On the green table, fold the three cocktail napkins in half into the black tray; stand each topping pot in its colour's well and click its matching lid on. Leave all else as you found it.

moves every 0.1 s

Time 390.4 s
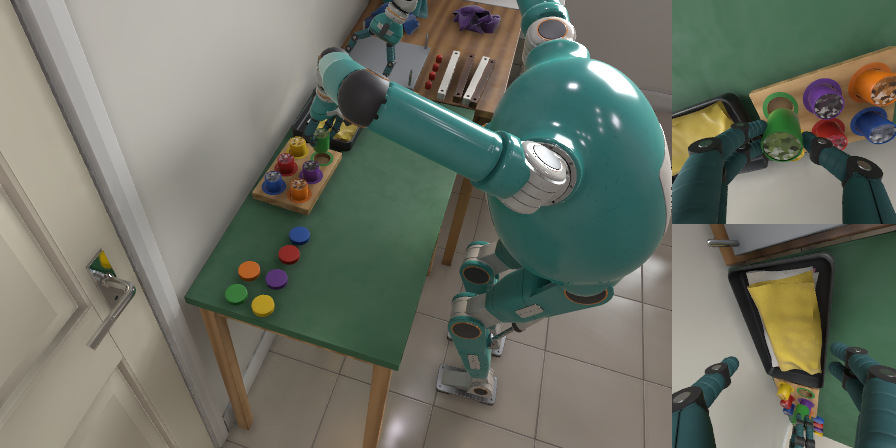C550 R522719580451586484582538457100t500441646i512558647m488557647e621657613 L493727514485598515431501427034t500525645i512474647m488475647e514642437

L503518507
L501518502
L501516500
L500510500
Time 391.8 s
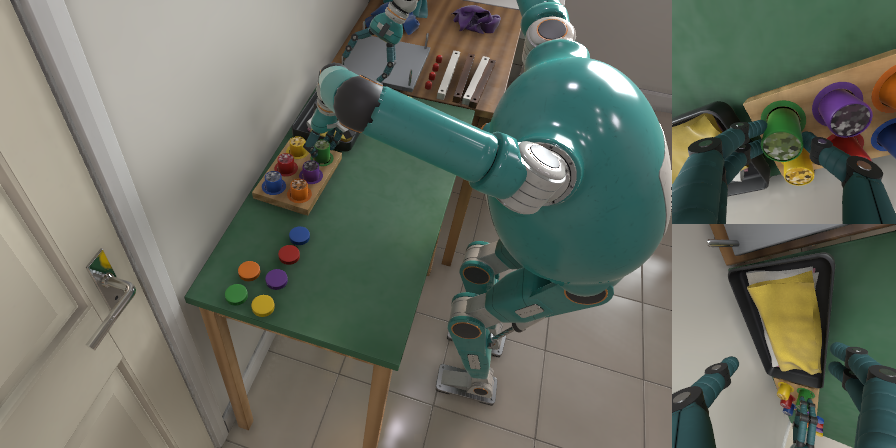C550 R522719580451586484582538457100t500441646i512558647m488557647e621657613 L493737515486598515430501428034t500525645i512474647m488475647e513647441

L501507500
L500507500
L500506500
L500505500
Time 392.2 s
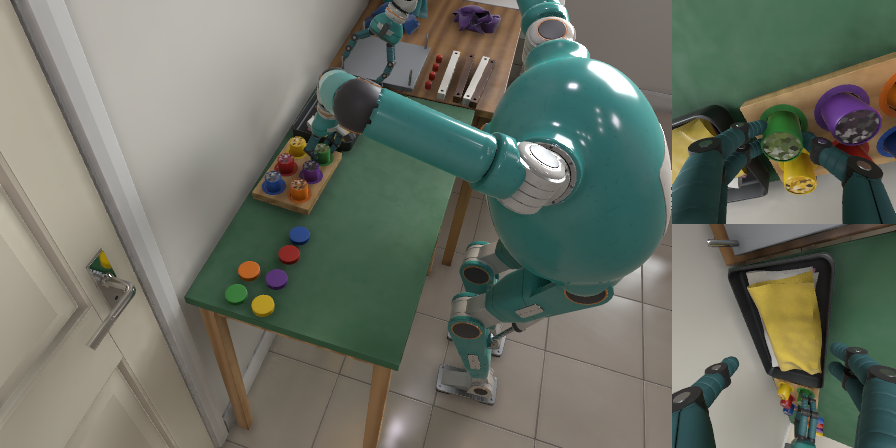C550 R522719580451586484582538457100t500441646i512558647m488557647e621657613 L493740515486598515430500428034t500525645i512474647m488475647e512649441

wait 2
Lt500488497i500510498m500509498
L500500500t500496499i500503499m500503499
Lt500501500i500499500m500499500
L500500500t500502500i500498500m500498500
Lt500503500i500497500m500497500
Lt500504500i500496500m500496500
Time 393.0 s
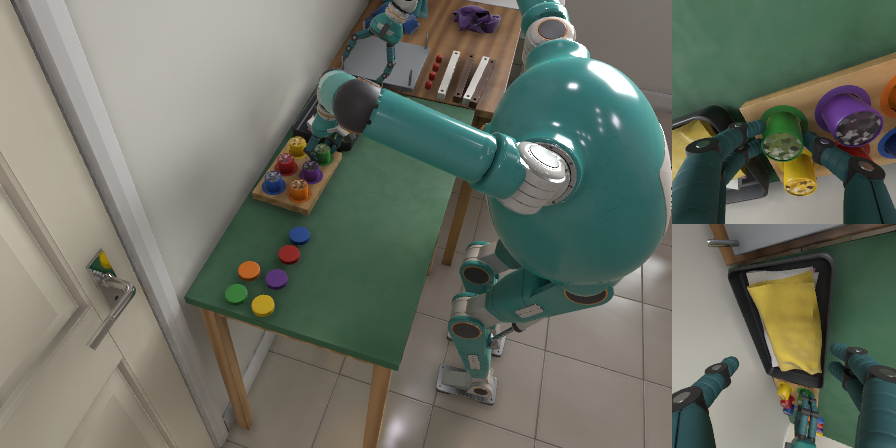C550 R522719580451586484582538457100t500441646i512558647m488557647e621657613 L493740515486598515430500428039t500528645i512472647m488473647e512649441

Lt500508500i500493500m500492500
Lt500506500
Lt500504500
L500498500t500504500i500497500m500496500
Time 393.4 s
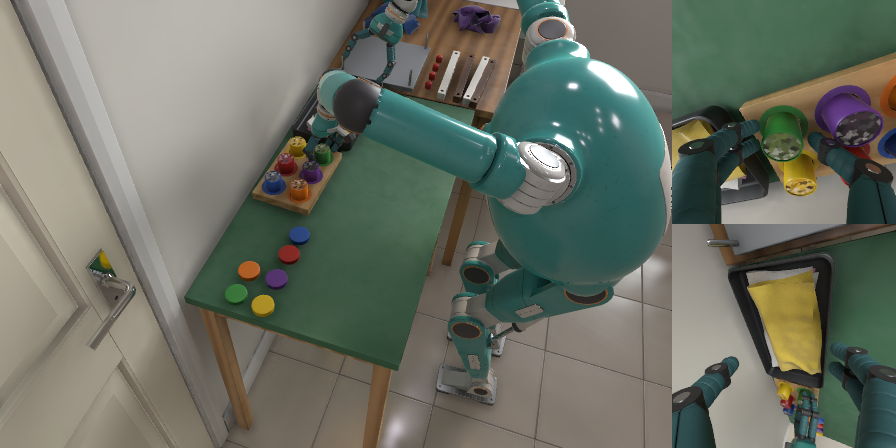C550 R522719580451586484582538457100t500441646i512558647m488557647e621657613 L493740515486598515430500428052t500535645i512466647m488466647e512649441

L500492500t500505500i500495500m500495500
L500485500m500496500e504488498
L500481499500501500500e504487496
L499480497499502500500
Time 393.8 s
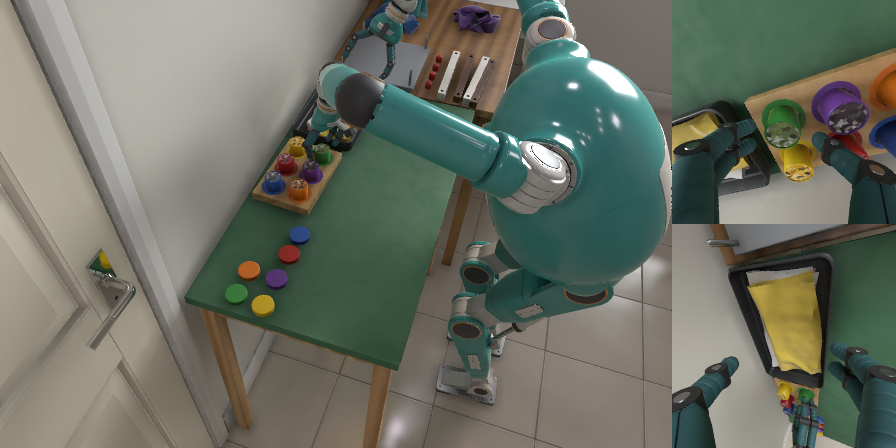C550 R522719580451586484582538457100t500441646i512558647m488557647e621657613 L493734515486598515430501429061t500540645i512461647m488461647e513645440

L497481489499502499500
L495483481498503499500
L495490475498505499500
L495496472498505498500
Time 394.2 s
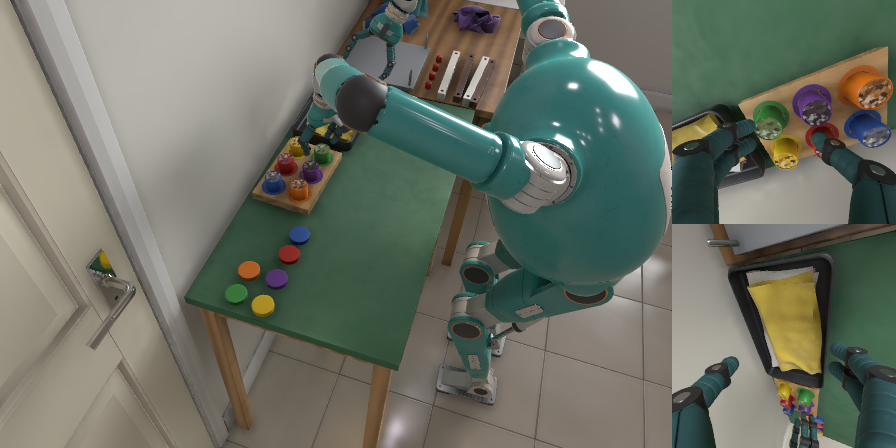C550 R522719580451586484582538457100t500441646i512558647m488557647e621657613 L492728508487598513426500432062t500540645i512461647m488461647e513642433

L494499468497505498500
L493500466497505498500
L492501462497505498500
L492500460497506498500
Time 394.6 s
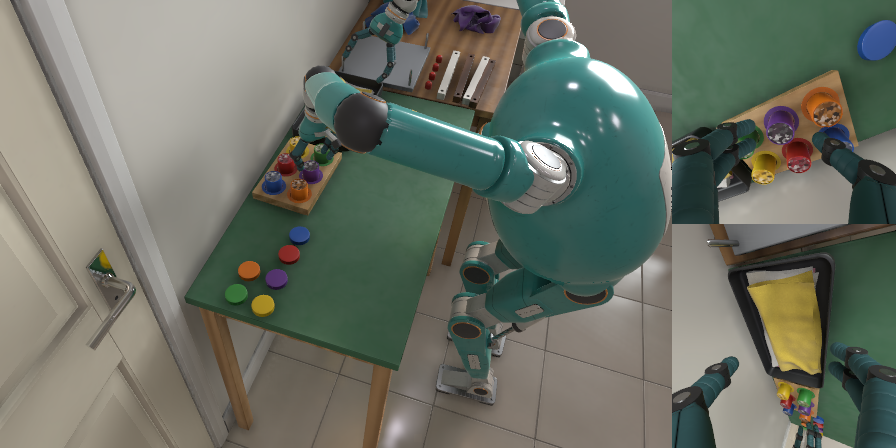C550 R522719580451586484582538457100t500441646i512558647m488557647e621657613 L489727493491599510421499438062t500540645i512461647m488461647e513642420

L492500459497506498500
L492500459497506498500
L492500460497506498500e506499473
L493500463497505498500
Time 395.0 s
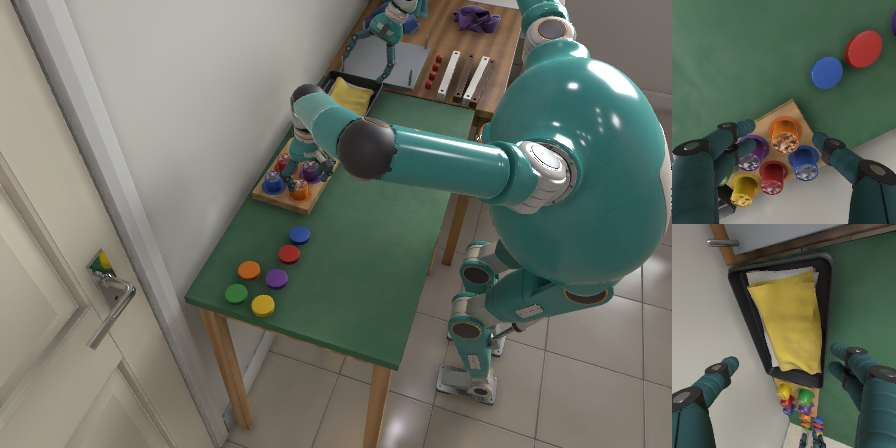C550 R522719580451586484582538457100t500441646i512558647m488557647e621657613 L485728474495600507416499446062t500540645i512461647m488461647e515643406

L494500467497505498500
L494501470496505498500
L495500476497505498500
L496501480498504498500
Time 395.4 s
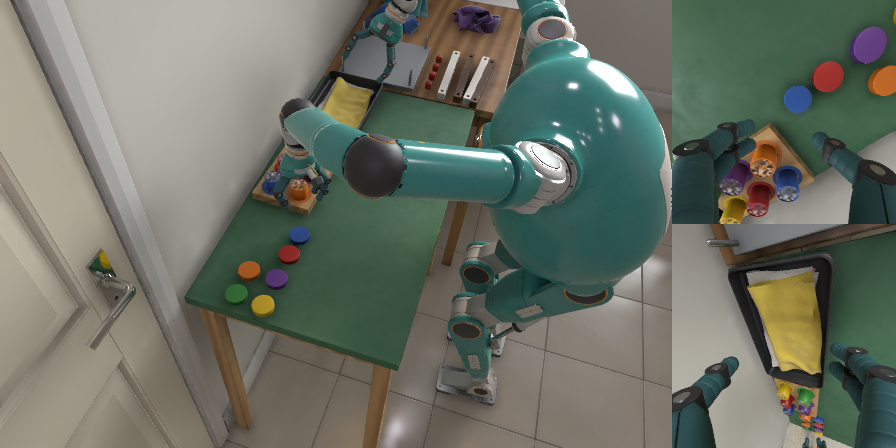C550 R522719580451586484582538457100t500441646i512558647m488557647e621657613 L483728461498600503412500453062t500540645i512461647m488461647e517644398

L497509484498503499500
L498517487
L498523490499501499500
L498525492
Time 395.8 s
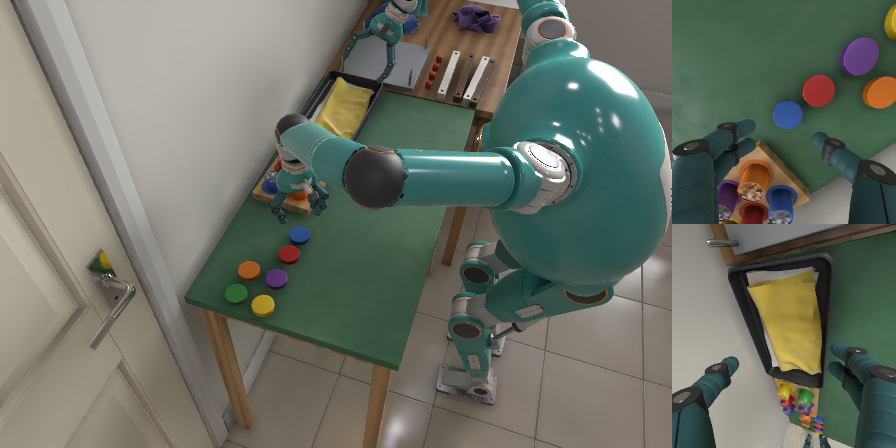C550 R522719580451586484582538457100t500441646i512558647m488557647e621657613 L482734455500600501411500455062t500540645i512461647m488461647e516647396

L499524494499501500500
L500519496
L500511497500501500500
L500504499
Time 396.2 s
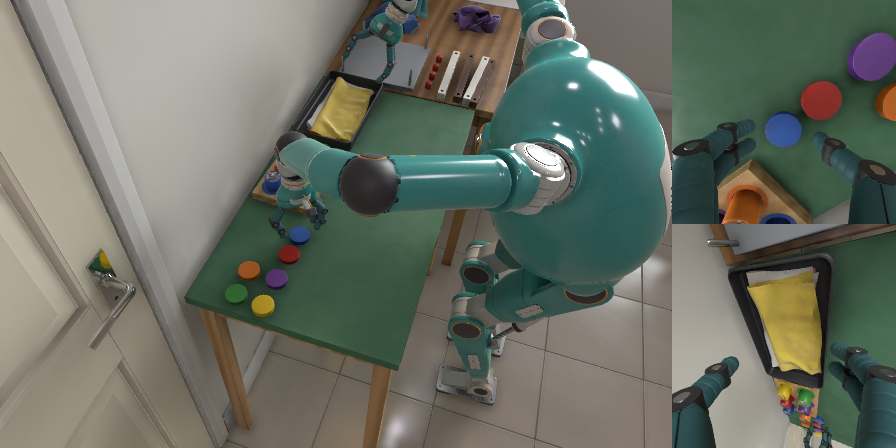C550 R522719580451586484582538457100t500441646i512558647m488557647e621657613 L482742453500600500410500457062t500540645i512461647m488461647e515651396

hold
hold
hold
L500502500
L500504501
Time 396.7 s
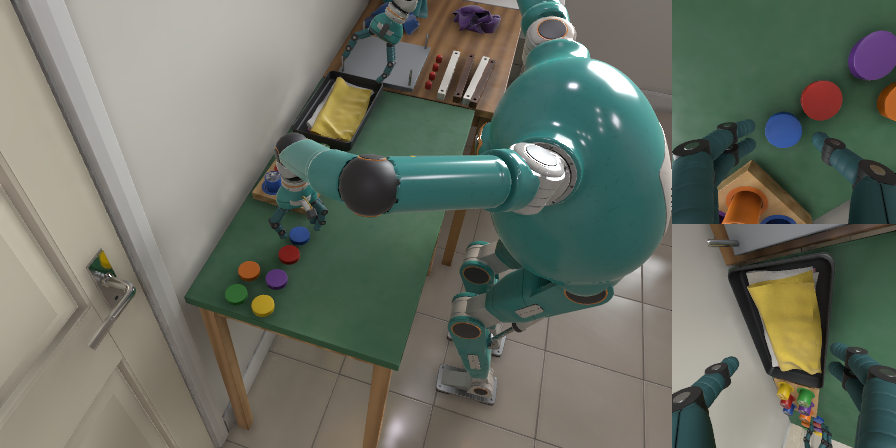C550 R522719580451586484582538457100t500441646i512558647m488557647e621657613 L481743453500600500410500457062t500540645i512461647m488461647e515651396

L499506501
L499507501
L500507501
L500507500
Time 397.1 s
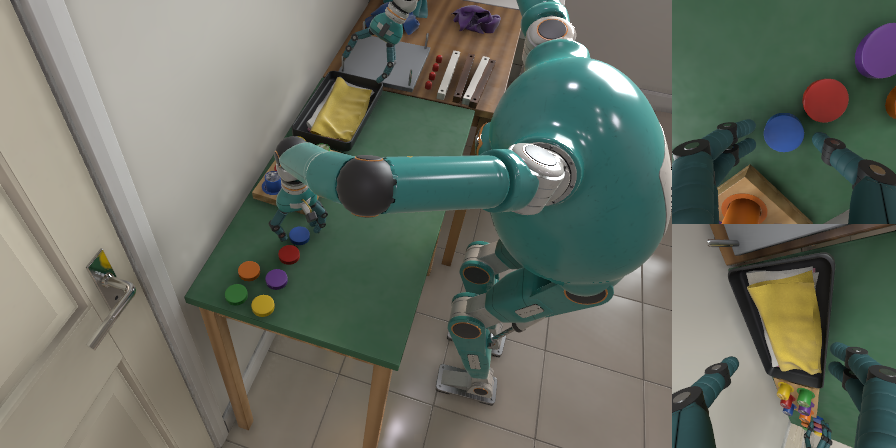C550 R522719580451586484582538457100t500441646i512558647m488557647e621657613 L481746454500600500410500457062t500540645i512461647m488461647e514653397

L500507500e499500503
L500507500
L500506500
L500505500
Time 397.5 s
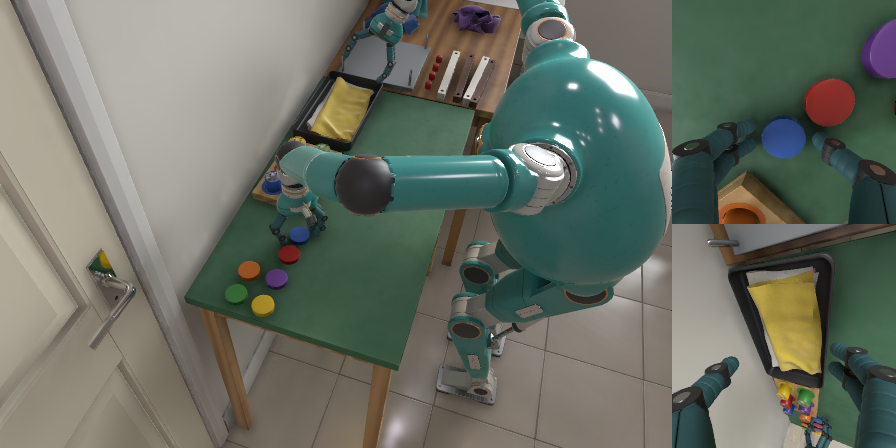C550 R523719580451586484582538457100t500441646i512558647m488557647e621657613 L481748454500600500410500457062t500540645i512461646m488461646e513653398

hold
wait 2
L500502500t500495500i500505500m500505500
L500500500
hold
